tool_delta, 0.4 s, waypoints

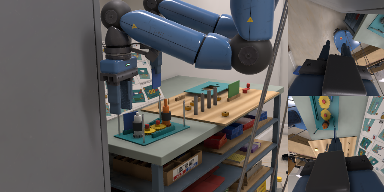R 33 262 1401, 0 100 1, -85 -1 53, 2. L -67 277 1004, 0 100 0, 52 0 86, 39. Base. Camera 451, -1 24 97, 100 4 0

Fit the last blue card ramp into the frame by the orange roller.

R531492580500501500498 L500501500500500500500 B500500500
